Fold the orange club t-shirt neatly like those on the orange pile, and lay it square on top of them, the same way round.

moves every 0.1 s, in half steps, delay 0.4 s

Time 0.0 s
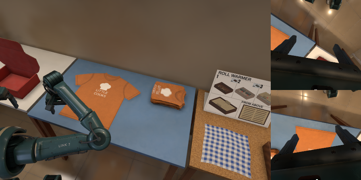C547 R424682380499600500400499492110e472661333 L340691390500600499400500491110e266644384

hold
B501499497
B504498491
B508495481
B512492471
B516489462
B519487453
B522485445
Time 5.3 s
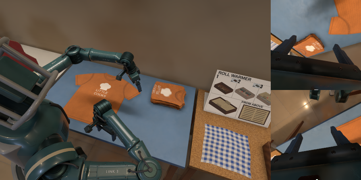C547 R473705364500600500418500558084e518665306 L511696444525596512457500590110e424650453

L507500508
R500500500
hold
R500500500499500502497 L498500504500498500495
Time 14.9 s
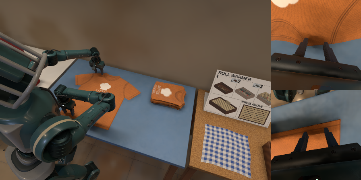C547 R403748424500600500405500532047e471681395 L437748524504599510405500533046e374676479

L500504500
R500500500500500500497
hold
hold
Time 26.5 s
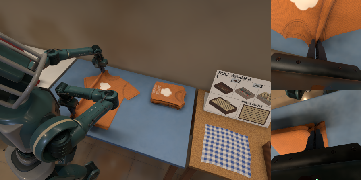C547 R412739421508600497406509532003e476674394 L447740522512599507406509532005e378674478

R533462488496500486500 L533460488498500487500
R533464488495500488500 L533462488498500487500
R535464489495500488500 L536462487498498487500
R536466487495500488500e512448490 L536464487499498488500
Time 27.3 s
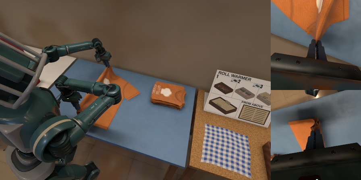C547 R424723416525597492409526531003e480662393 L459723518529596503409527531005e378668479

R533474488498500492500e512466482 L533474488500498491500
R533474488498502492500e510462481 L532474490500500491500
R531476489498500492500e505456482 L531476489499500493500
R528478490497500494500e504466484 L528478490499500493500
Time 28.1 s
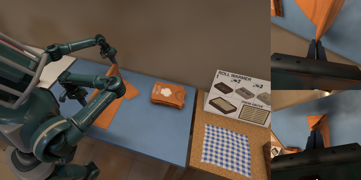C547 R439710411536592488413538530003e484642386 L473711513541591503413538530005e385664476

hold
hold
hold
hold
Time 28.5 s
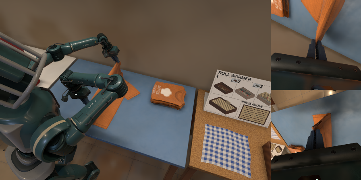C547 R444707410540591486414542529003e486638383 L479707511545590503414542530005e388663474

hold
hold
hold
hold
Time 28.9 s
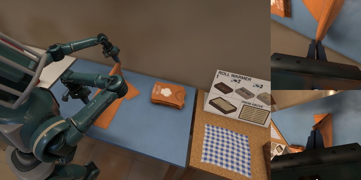C547 R444706409540591486414542529003e486638383 L479707511545589503414542530005e388663474

hold
hold
hold
hold
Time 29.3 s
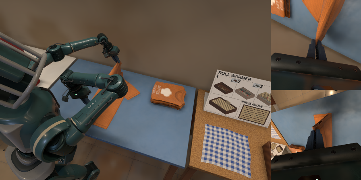C547 R444706409540591486414542529003e486638383 L479707511545589503414542530005e388663474

R494502503 L494502503498500499500
R486506504 L486506504
R481510506 L481510506
R481512506 L480510508499500497500
R478514507 L479512509
R477514508 L479514509496500498500
R477516508 L478516507
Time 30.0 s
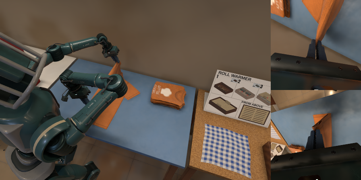C547 R443707410540591486414542529003e485639384 L478708511545589502415543530005e387663475

R478518507 L477518508499500497500
R476520507 L477518508499500497500
R476520507 L476520510
R476522507 L475524509
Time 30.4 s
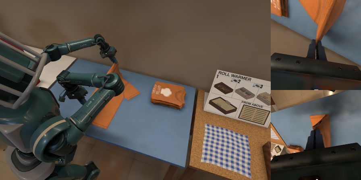C547 R438710412540591486414543529003e482640388 L474710513546589501415544529005e382665477

R477526508502500501500 L476528507499502502500
R476528507 L477528508
R476530507 L477530508
R477530508 L475530509498500499500
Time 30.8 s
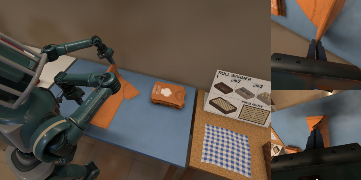C547 R434714413540590486414543529003e477643392 L469714514548588500416546529005e376668479

R476530507 L475530509
R476530507 L477532508
R476532507501500503500 L477532508499500502500
R475530509 L475532509498502504500
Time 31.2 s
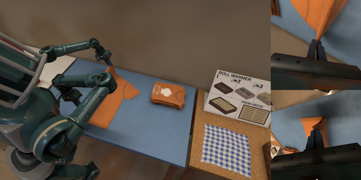C547 R429720415540591486414542529003e473647396 L464720516547588500416545529005e372671480

R473530508501500503500 L475532509500502504500
R473530508501500503500 L475530509
R476530507501500503500 L475530509501500503500
R476530507501500503500 L475530509500500504500
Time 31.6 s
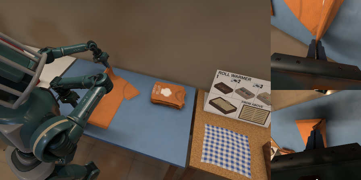C547 R424726417540591487414542530003e468651399 L459727518547588499416545529005e368674481

R475530509502500505500 L475530509500500504500
R475528509 L475530509500500504500
R476528507503500504500 L475528509500500504500
R474526507502500505500e487528507 L477526508500500504500
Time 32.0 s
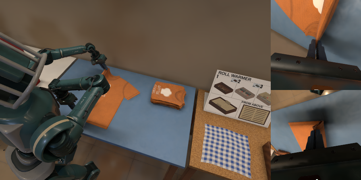C547 R418733418538592487413540530003e463656402 L453733520545589498415543530005e365677481

R476524507502500505500e492540502 L477524508500500504500e497508501
R477522508502500505500e490538502 L477524508502502505500e496502500
R476520507e485526503 L475522509502502505500
R476520507502500505500e485524503 L476520507502500505500
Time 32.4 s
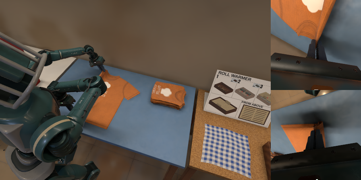C547 R413739420535593488412537530003e459660403 L448740522542591498413541530005e363679481

R477518508e488528501 L477518508
R478514507502500505500e491526500 L480514508502500505500
R478512507e491520500 L480514508
R481512506503500504500e492528498 L483512507501500503500
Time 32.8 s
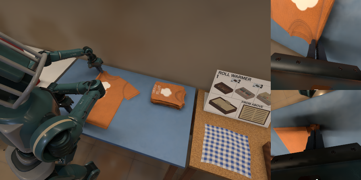C547 R408744422532594489411534531003e457667404 L443745523538592498412537531005e362680481

R484510505503500504500e496532495 L484510505501500503500
R492506502501500503500 L491506504
hold
hold
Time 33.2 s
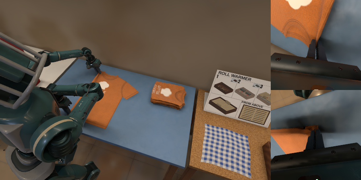C547 R403747424529595490410531531003e454672404 L438748525535594499411534531005e360681481

R500500500
hold
R500500500500500500511 L500500500500500500509
R500500500501500503500
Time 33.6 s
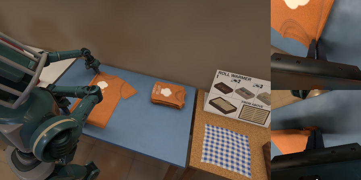C547 R401749424528596490410529531003e454677404 L436750526534594499411533531005e359681481

R497498501503500504523 L497498501502500501522
R494496503502500505500 L494496503501500503500
R488492505502500508509 L488490505502500505509
R484488505503500511500 L484488505502500508500
R484480505503500511504 L484482505503500511504
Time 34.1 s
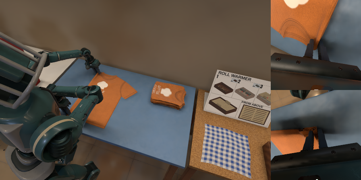C547 R401749424527596491409528531018e454677404 L436750526534594499411533531018e360681481

R486474504503500511500 L486474506505500512500
R492466502504500509504 L489464499505500512504
R499456502504500509500 L492456489504500514500
R503462499e522500493 L496462486503500511500
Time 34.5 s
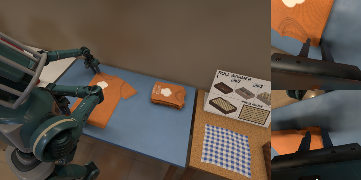C547 R399747425521598493408522532035e455676403 L433748527530595501409528531035e359680482

R503480499501500503500e513538489 L498480492
Re504566484
R501500503e496570482 L499500502
R499500502500500500500e490568481
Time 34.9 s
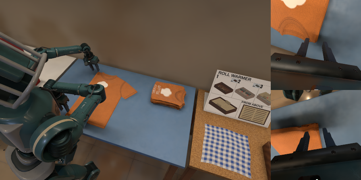C547 R397739426514599496406515532040e459673403 L431739526521598504407519532040e358675483

R499500502e486566479
Re482564479
R502494501502500501505e485552481 L502494496501500503505
R510470498503500506500e505524487 L508470489502500508500
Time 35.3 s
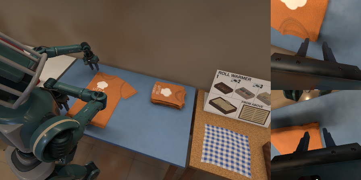C547 R397738426513599495406514532040e460684400 L431738525520598504407518532040e357674483

R519448494504500509500e531490494 L514446478504500514500
R528438490505500512500e552458500 L519436472507500517500
R529442488504500514500e562444499 L521440473506500519500
R528452490503500511500e556446496 L521450473505500516500
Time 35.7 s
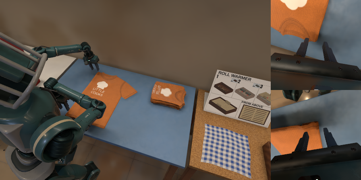C547 R398736426512599496406513532045e457697396 L431737525519598505407516532045e357673483

R523464492502500508500e541458495 L517462477503498511500
R512480495e522474498 L508482486
R503494499499500502500 L503494495
R500500500
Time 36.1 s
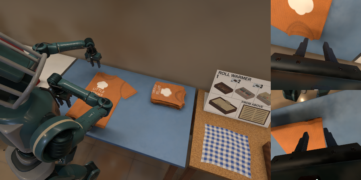C547 R403724424503600499405503532045e466691395 L435725519507599509406503533045e363667483

hold
hold
B502496500
B506489501
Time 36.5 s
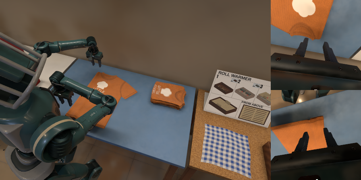C547 R405720423500600500405500532045e472685394 L437721517503599510405500532045e366664482

B511481502
B514475502
B517471502
B518468502
B519466502
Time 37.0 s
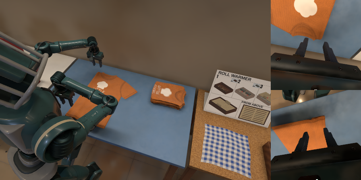C547 R408720422500600500405500532045e474685394 L440721516504599510405500532045e368664482

B519466502
L500500500 B518468503
B515473502
B512478502
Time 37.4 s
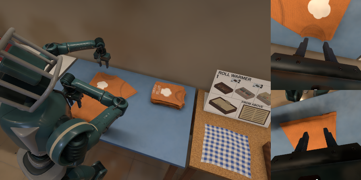C547 R422720419500600500405500532045e487685391 L453721513503599510405500531045e380664479

B509484501
B505491501
hold
hold
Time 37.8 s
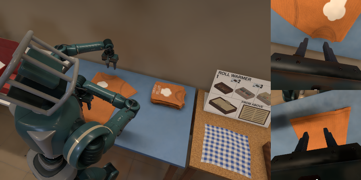C547 R436720416500600500405500531045e502685389 L467721510503599510405500531045e394664475

hold
hold
hold
R502510496 L506510501
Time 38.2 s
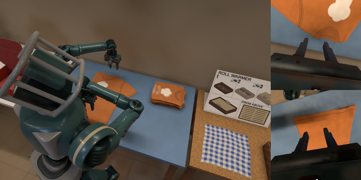C547 R440720415500600500405500531045e507685388 L470721510503599510405500531045e399664474

R505522491497500501500e512494495 L513522500
R508534489495500502500e520488492 L518532500
R508536489495502502500e520486492 L522536501500502500500
R509542487495502502500e518490492 L520540501
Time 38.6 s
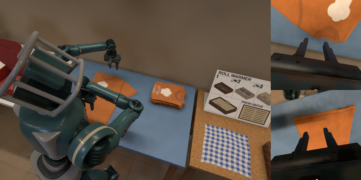C547 R439720415500600500405500531045e506685388 L470721510503599510405500531045e399664474

R507544488494500503500e515502490 L521544500500502500500
R507546490494500503500 L518546500
R506548492495502502500 L515550501
R506548492495502502500 L512548502
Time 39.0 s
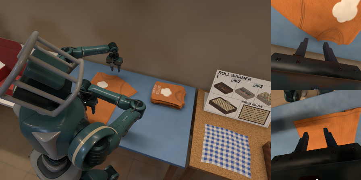C547 R441728413499600497405500532045e510683386 L474728510503599510405500531045e403666473

R504548493 L508548502500502500500
R502544496 L506544501
R501540498 L504542502
R503534499 L503536499
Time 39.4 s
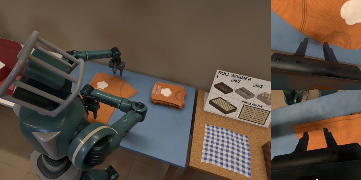C547 R443738411498600493405500532045e512686384 L477738510503599510405500532045e409671471

R501528498 L502530501
R500516500 L502516501
R500506500 L500506500
hold
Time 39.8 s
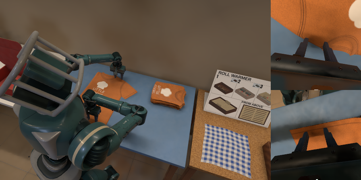C547 R443747410497600492405500532045e512690382 L478747510503600509405500533045e413676469

hold
hold
R500502500 L500504500
R498506499 L500506500
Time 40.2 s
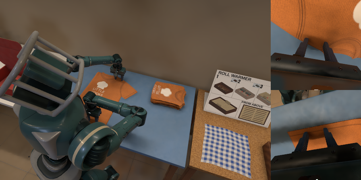C547 R443750410497600492405500532045e512692381 L478750510503599510405500533045e414678468

R499508497 L500510500
R499508497 L500510500
R499508497 L500510500
R499506497 L500508500
hold
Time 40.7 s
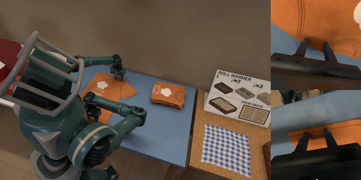C547 R443751410497600492405500532045e512692381 L478751511503599510405500533045e414678468

hold
R500504500
hold
R500504500500500500494 L500506500500500500494
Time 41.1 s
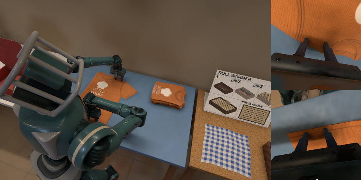C547 R443752410497600492405500532045e512692381 L478752511503599510405500533045e414679468

R497504501 L497506501
R495504502499500502490 L495506502500500500490
R495504502 L494506503
R495504502498500499495 L492506502500500500493
R493504501 L491506504
R493504501500500500494 L492506502500500500494
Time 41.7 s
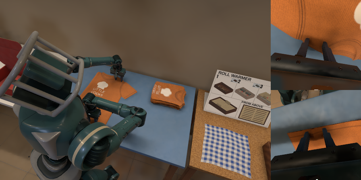C547 R443752410498600493405500533035e512692381 L478752511503599510406500533036e414679468

R493504501 L492506502
R495504502499500502494 L493506501500500500495
R492504502 L492506502
R492504502500500500494 L492506502500500500494
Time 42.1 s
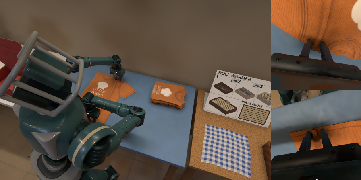C547 R442752410498600492405501533024e510693382 L477752511503599510406500533024e413679468

R493504501 L491506504
R495504502500500500497 L492506502499500502496
R495504502 L492506502
R495504502 L492506502
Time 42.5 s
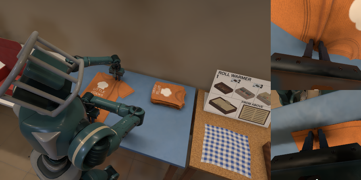C547 R440752411497600492405500533013e510693382 L476752511504599510406500533013e411679469

R495504502 L492506502500500500500
hold
L497506501
hold
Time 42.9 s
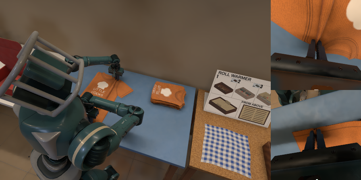C547 R439752411497600493405500533008e508693383 L475752512503599510406500533006e410679469

hold
R498504499
hold
hold
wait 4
